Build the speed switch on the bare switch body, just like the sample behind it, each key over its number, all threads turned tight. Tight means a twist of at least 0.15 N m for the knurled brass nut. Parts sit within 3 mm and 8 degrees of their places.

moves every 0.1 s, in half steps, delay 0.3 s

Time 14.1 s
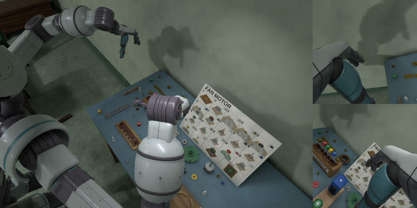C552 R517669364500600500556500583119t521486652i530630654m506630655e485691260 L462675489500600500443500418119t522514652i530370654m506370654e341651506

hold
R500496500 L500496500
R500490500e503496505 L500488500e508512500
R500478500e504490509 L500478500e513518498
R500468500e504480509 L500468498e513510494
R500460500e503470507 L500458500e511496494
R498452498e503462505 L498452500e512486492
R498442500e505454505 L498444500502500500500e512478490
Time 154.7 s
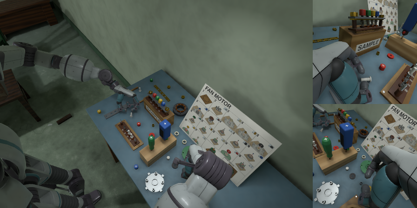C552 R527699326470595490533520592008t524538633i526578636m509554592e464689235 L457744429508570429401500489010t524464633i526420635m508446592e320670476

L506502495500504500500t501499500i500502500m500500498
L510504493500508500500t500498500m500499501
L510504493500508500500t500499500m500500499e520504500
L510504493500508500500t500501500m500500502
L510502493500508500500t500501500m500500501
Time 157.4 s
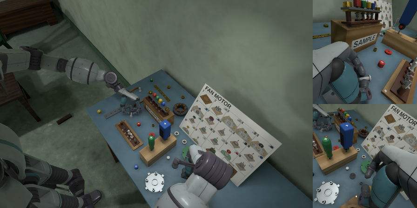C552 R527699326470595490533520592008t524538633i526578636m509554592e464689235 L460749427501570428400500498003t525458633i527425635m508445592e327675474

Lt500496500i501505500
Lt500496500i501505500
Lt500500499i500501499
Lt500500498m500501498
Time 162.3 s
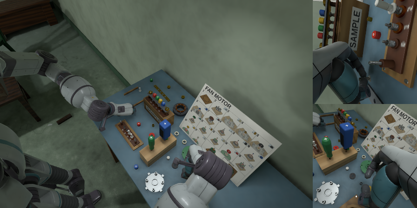C552 R527699326470595490533520592008t524538633i526578636m509554592e464689235 L453743432493576564401500489000t524455633i527432635m508445587e343681470

L502512501
L500514500
L500514500
L498514499
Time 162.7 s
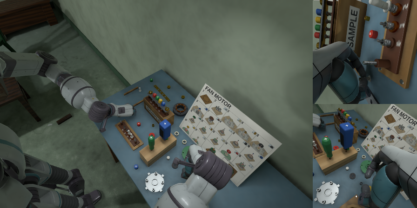C552 R527699326470595490533520592008t524538633i526578636m509554592e464689235 L453745432493576564401500489000t524455633i527432635m508445587e343682469

L500498500
hold
hold
hold
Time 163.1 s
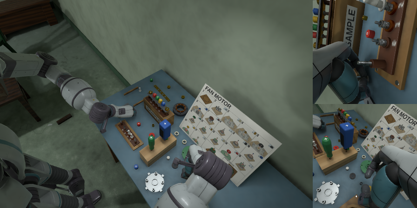C552 R527699325470595490533520592008t524538633i526578636m509554592e464689235 L453747432493576564401500489000t524455633i527432635m508445587e343683468

hold
hold
hold
Lt500499500i500501500
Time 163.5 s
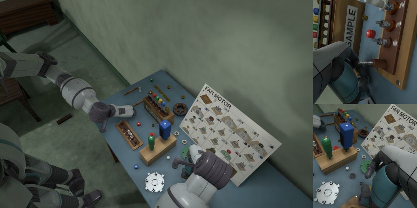C552 R527699326470595490533520592008t524538633i526578636m509554592e464689235 L453746432493576564401500489000t524455633i527432635m508445587e343682468

Lt500501500i500499500
hold
Lt500502500i500499500
Li500498500
Lt500505500i499493500m500500502
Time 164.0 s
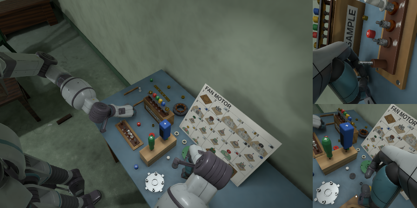C552 R527699326470595490533520592008t524538633i526578636m509554592e464689235 L453746432493576564401500489000t524455633i527432636m508445587e343682468

Lt500507500i499490500m500500503
Lt500507500i499491500
Lt500503500m500500503
Lm500500503
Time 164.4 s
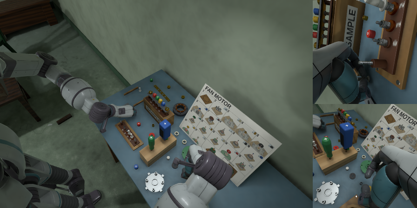C552 R527699326470595490533520592008t524538633i526578636m509554592e464689235 L453746432493576564401500489000t524458633i527429635m508445588e343682468

hold
hold
L500494500498500499500
L500486500497498498500
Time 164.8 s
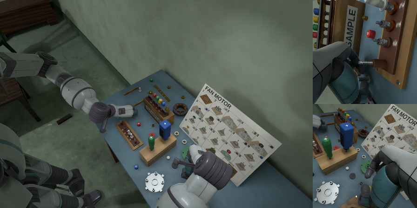C552 R527699326470595490533520592008t524538633i526578636m509554592e464689235 L453746432493576564401500489010t524463633i526420636m508445592e343682468

L499472502494496498500
L497464500490492497500
L497462500483486493500
L497466500477480491500
L496476502473478490500
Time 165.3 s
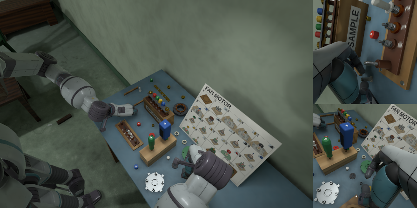C552 R527699326470595490533520592008t524538633i526578636m509554592e464689235 L453744432493578562401501488010t524463633i526420636m508445593e342682469

L496482502471478489500e481492506
L496492502471478489500
L496496502469478488500
L494500501469478488500
